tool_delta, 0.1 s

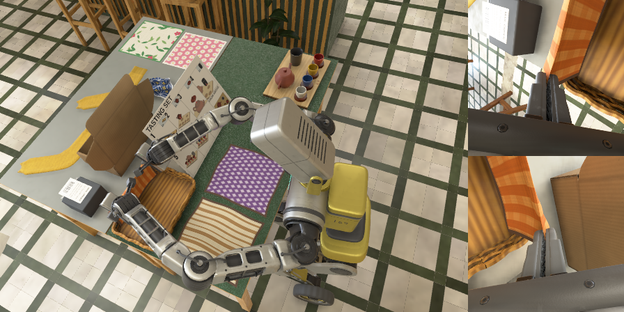R -434 1027 619, -58 77 28, -70 -64 32, 2. L -521 1028 434, -58 77 27, 70 64 -33, 3. Base. Camera 1186, -8 85 52, 100 10 0

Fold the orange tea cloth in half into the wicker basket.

R499497505500500500498 L500502504500500500499 B500500500
